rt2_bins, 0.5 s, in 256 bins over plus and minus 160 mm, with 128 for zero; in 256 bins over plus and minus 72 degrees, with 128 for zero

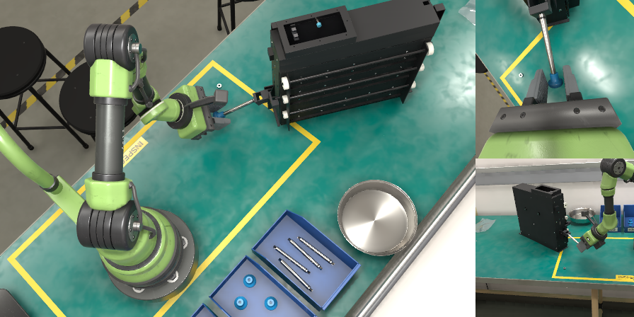R 296 93 65, 60 -26 -75, -53 -84 -13, 30. Camera 40 -310 974, 22 31 -93, 67 -73 -9

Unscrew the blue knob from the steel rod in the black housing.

0 129 129 128 114 137 121 210
